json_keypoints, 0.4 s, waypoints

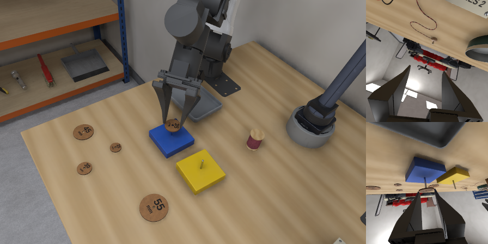R 292 -162 63, 57 43 -70, -61 80 -1, 34. L 355 302 121, 86 -13 -49, 3 98 -20, 75. Camera 543 147 511, -44 -49 -75, -80 59 9
{"right": {"points": [223.3, -213.4, 147.3, 308.1, -183.3, 63.4, 275.4, -140.4, 63.2]}, "left": {"points": [251.7, 317.9, 179.7, 356.6, 348.9, 111.2, 353.5, 255.9, 130.3]}}

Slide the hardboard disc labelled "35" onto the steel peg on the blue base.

{"right": {"points": [224.3, -212.9, 145.0, 308.1, -182.4, 60.5, 276.4, -140.8, 60.3]}}
